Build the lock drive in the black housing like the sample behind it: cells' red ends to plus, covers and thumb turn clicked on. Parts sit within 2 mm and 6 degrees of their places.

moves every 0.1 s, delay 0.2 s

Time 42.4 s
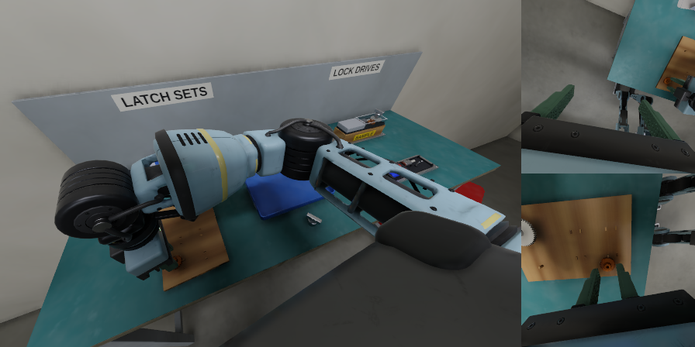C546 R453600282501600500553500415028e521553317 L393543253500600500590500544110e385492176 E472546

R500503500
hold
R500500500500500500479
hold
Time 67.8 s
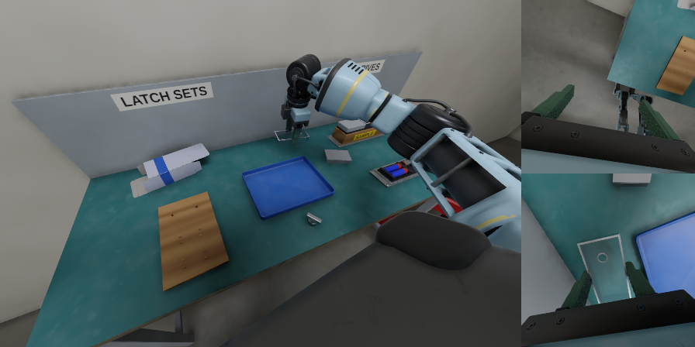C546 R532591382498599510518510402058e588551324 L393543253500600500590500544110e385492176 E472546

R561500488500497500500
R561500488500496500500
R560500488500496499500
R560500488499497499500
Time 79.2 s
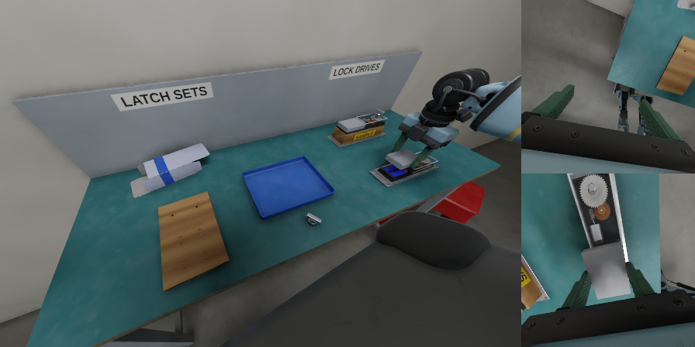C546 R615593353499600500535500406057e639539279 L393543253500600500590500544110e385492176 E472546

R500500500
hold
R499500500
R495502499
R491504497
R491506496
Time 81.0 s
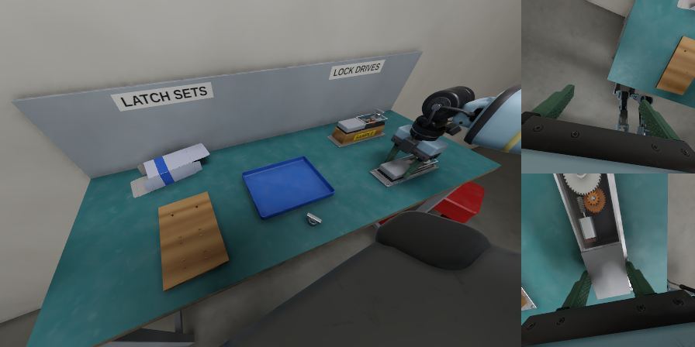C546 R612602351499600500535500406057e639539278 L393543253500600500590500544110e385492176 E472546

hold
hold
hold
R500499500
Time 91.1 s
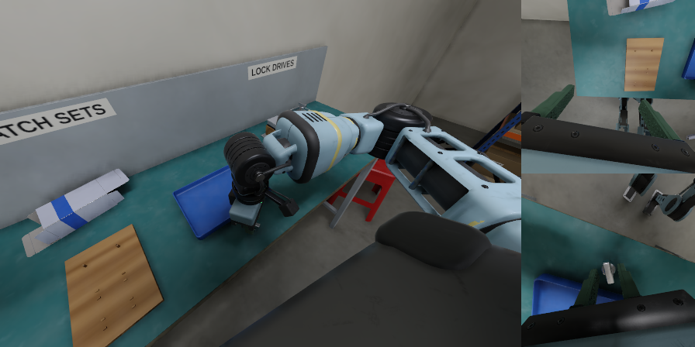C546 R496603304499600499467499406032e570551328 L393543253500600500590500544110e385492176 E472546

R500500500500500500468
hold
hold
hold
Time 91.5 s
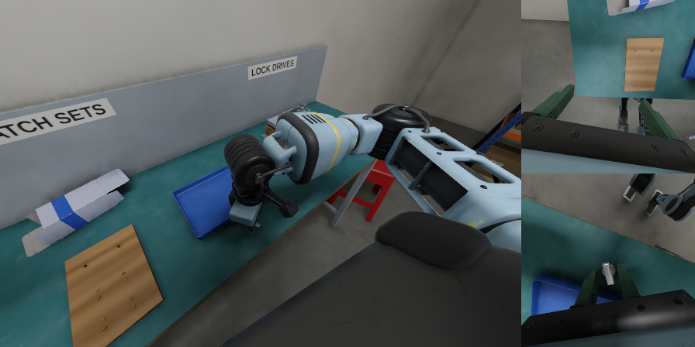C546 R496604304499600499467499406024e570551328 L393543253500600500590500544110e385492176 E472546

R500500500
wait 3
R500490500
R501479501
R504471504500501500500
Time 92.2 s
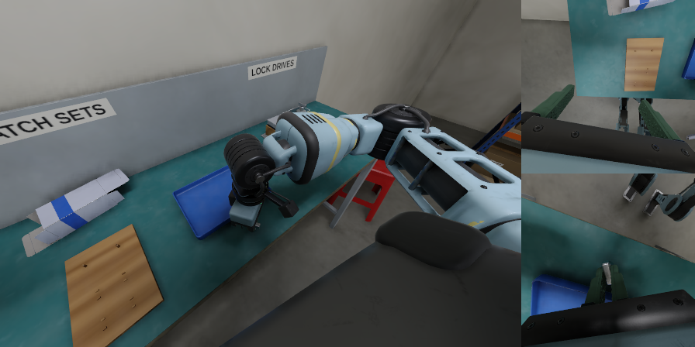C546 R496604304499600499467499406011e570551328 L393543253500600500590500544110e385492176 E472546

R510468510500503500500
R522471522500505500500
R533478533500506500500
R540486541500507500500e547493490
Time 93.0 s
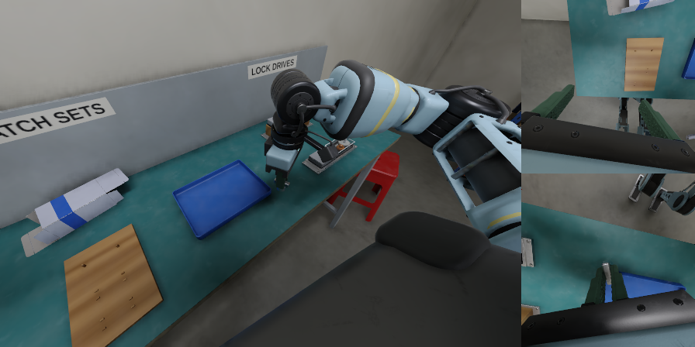C546 R514585322499600500455499410011e591542323 L393543252500600500590500544110e385492176 E472546

R544500544501510500500
R544500545501510499500
R544500544500510499500
R544500544500510500500e513497491
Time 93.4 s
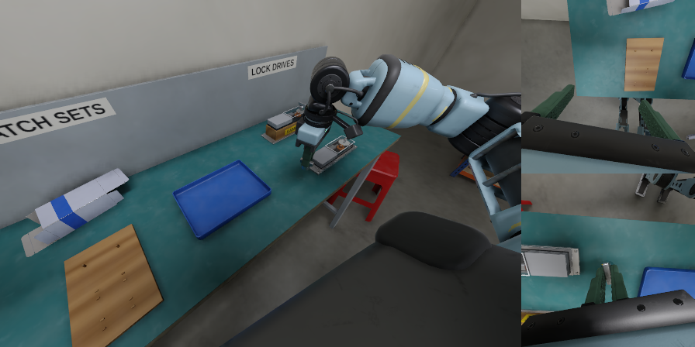C546 R536585344499600500441499419011e607542316 L393543252500600500590500544110e385492176 E472546

R544500544501510500500
R544500544501509500500
R542502543501508500500
R539501541501507500500
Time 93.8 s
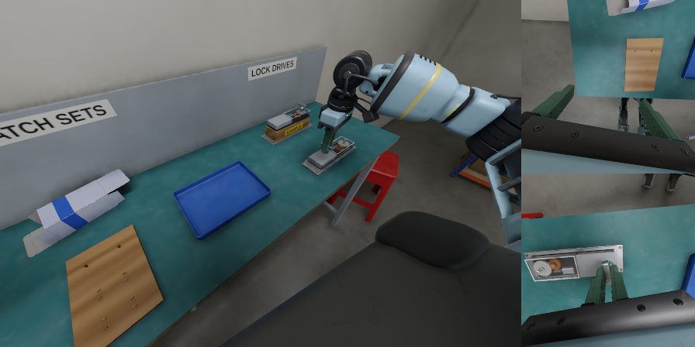C546 R553586361499600500431499428011e613543312 L393544253500600500590500544110e385492176 E472546

R536500538501506500500
R531500532501504499500
R525500526500502499500
R518499520
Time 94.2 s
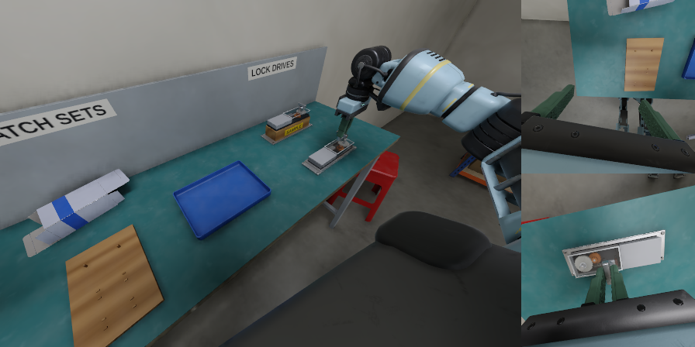C546 R573586380498600500423499437011e612543313 L393544253500600500590500544110e385492176 E472546

R511499514
R505499508
R501500503501500500500
R500500500
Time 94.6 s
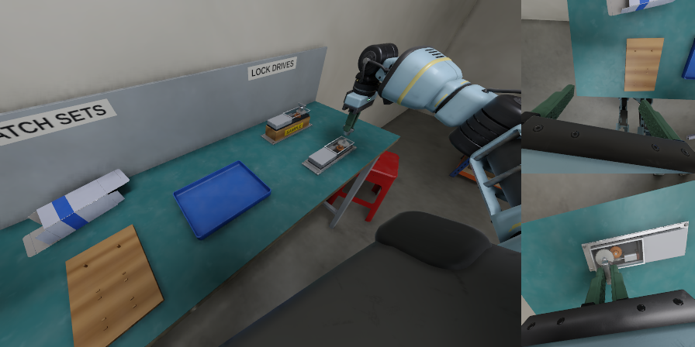C546 R581586388499600500422499438011e608543315 L393544253500600500590500544110e385492176 E472546

hold
R500501500
R500505500
R500509499500501500500
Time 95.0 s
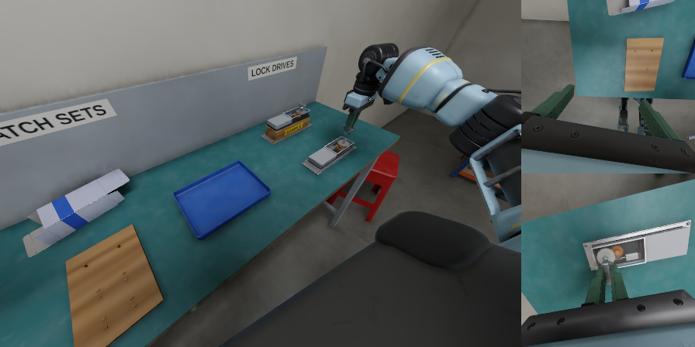C546 R581586388499600501422499438011e608543315 L393544253500600500590500544110e385492176 E472546

R500510500
R501509501
R500505500
hold
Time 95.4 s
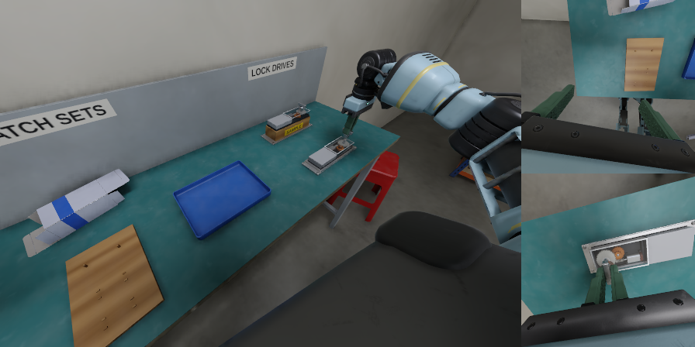C546 R581590388499600501421499438011e608544315 L393544253500600500590500544110e385492176 E472546

R500500500
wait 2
R501501500
R503503500500501500500
R503504500
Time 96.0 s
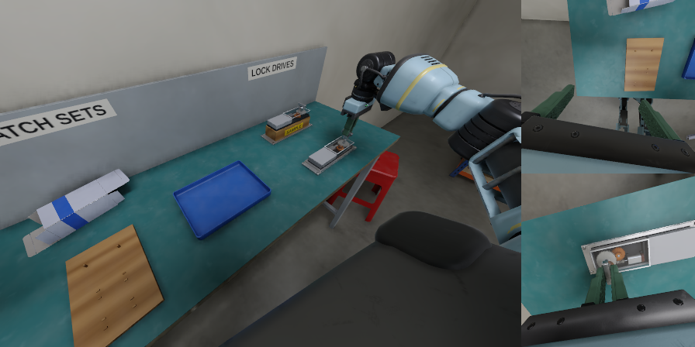C546 R581591388499600501421499438011e608545315 L393544253500600500590500544110e385492176 E472546

R501504500
R500505500
R500505500
R500503500
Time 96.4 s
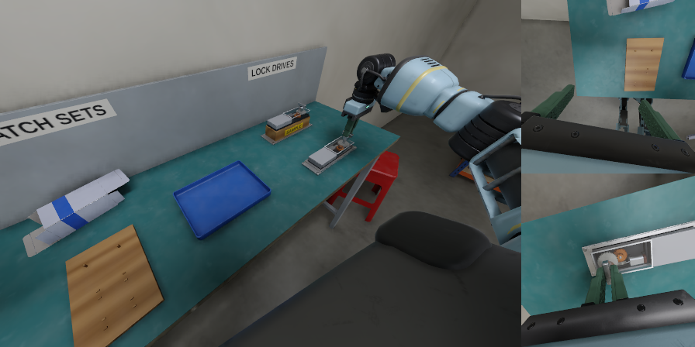C546 R582593388499600501421499439011e608545315 L393544253500600500590500544110e385492176 E472546

R500501500
hold
hold
R500505500
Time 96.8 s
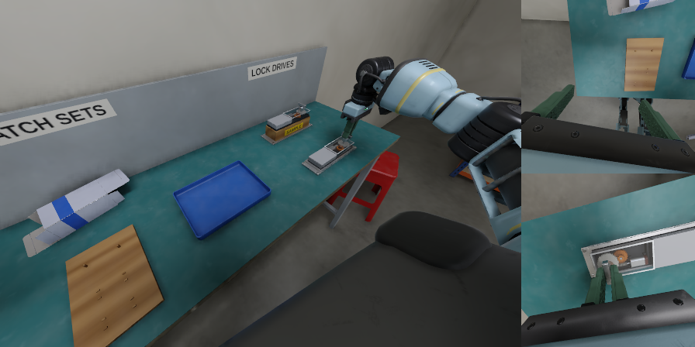C546 R582594388499600501421499439011e608546315 L393544253500600500590500544110e385492176 E472546

R500510500
R500513500
R500515500e500502501
R500521500e500503501
R500525500
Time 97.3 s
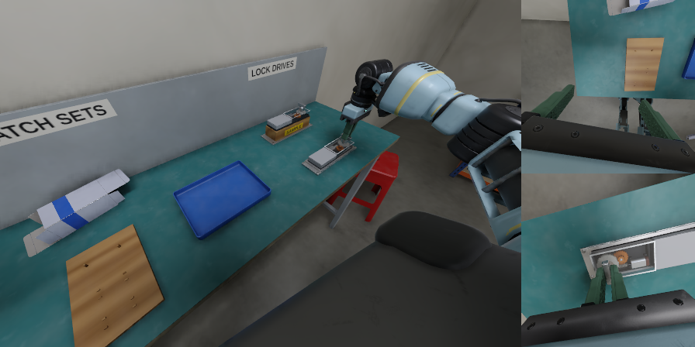C546 R582596388499600501421500439011e609546315 L393544253500600500590500544110e385492177 E472546

R500525500
hold
hold
R501528500
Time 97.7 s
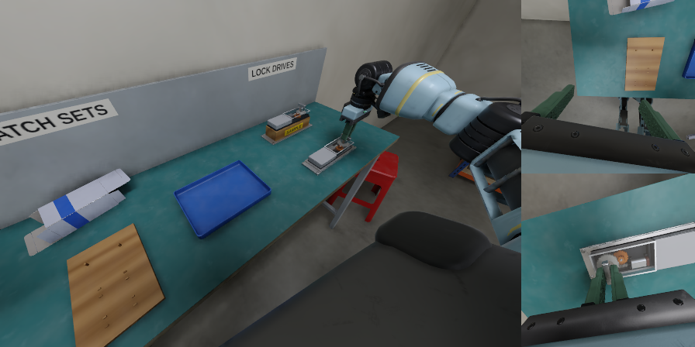C546 R582596389499600502421500439011e609546316 L393544253500600500590500544110e385492177 E472546

R500530500
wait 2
R501516500
R501504504500500500500
hold
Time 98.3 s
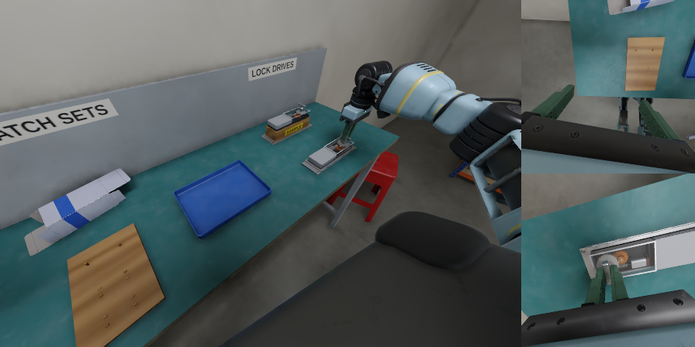C546 R582596389499600503420501439011e609546316 L393544253500600500590500544110e385492178 E472546

hold
R500504502501500500500
hold
hold
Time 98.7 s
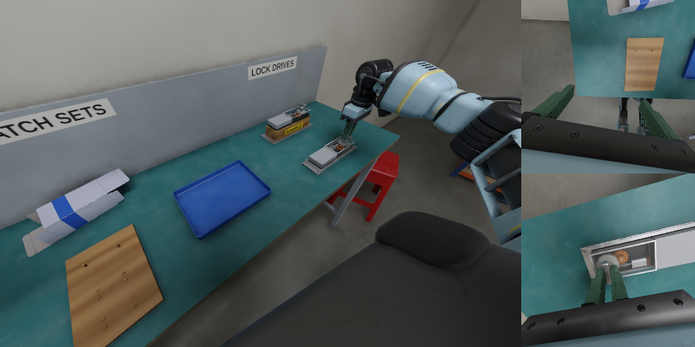C546 R582595389499600502420500439011e609545315 L393543253500600500590500544110e385492177 E472546

R500504502500501500500 L500501501
R501504501499501500511
hold
hold
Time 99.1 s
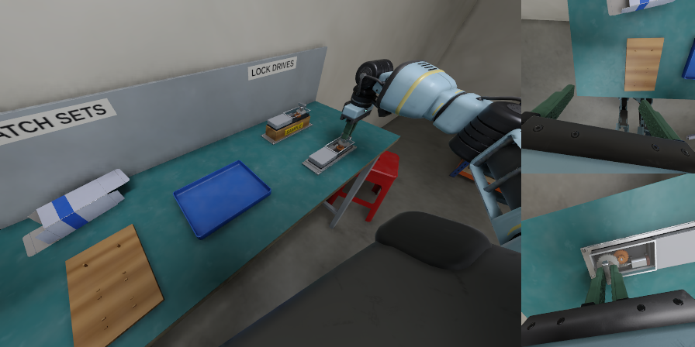C546 R582596389498600501420499440011e609545315 L393543253500600500590500544110e385492177 E472546

hold
R501502501
R501495501
R500485500
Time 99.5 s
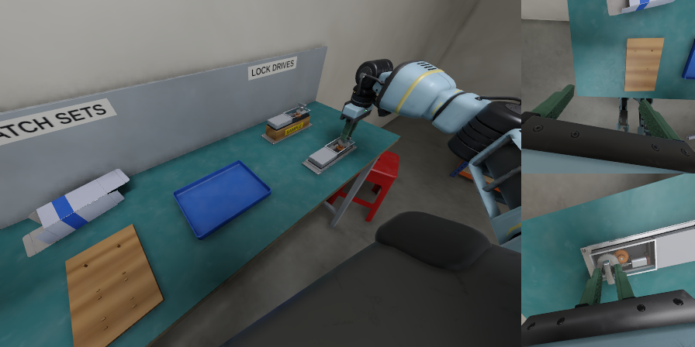C546 R582596389498600501420499440022e608545315 L393544253500600500590500544110e385492176 E472546

R500473499
R499466498500500500540
R499463498500500499540
R499463497500500498540
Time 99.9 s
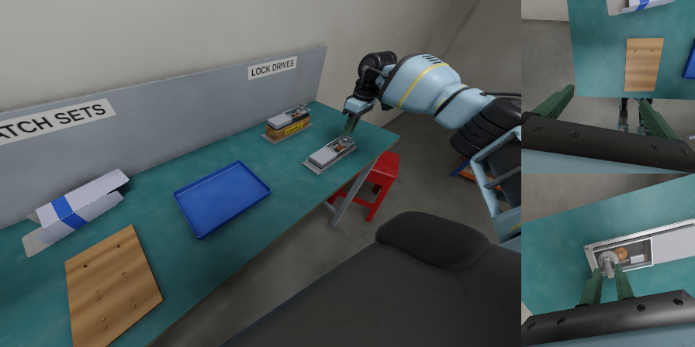C546 R583589389498600501420499440022e608543315 L393544253500600500590500544110e385492176 E472546

R498468494499500499528
R496477491
R494490489500500500500
R495499489
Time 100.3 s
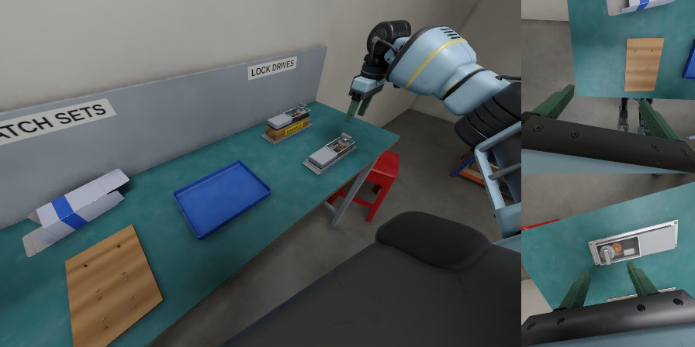C546 R582573387500600500420500440070e607538316 L393544253500600500590500544110e385492176 E472546

R497502493
hold
hold
hold
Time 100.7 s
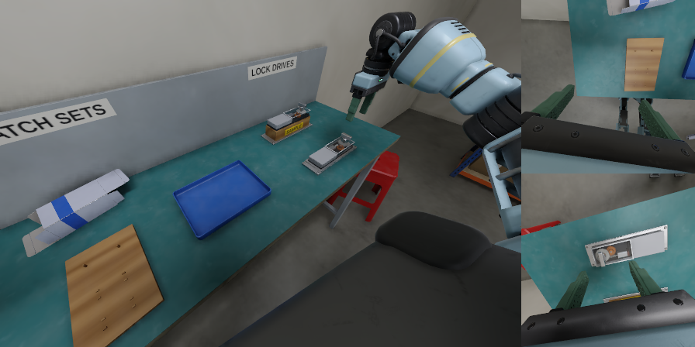C546 R580571383500600501420500440069e609538314 L393544253500600500590500544110e385492176 E472546

hold
hold
hold
hold
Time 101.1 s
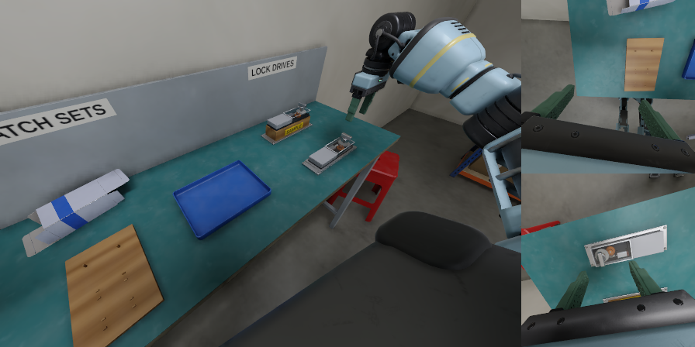C546 R580571383500600500420500440069e609538314 L393544253500600500590500544110e385492176 E472546

hold
hold
hold
hold
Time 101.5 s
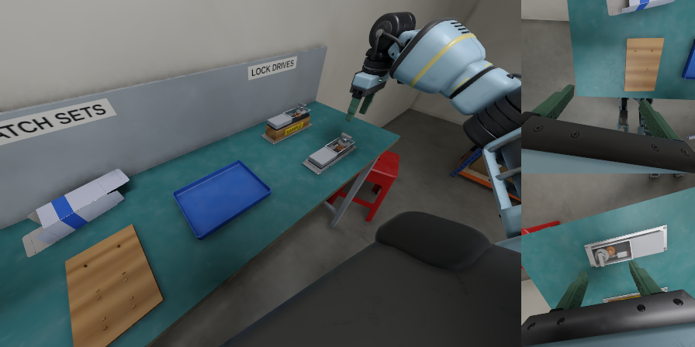C546 R580571383500600500420500440069e609538314 L393544253500600500590500544110e385492176 E472546

done
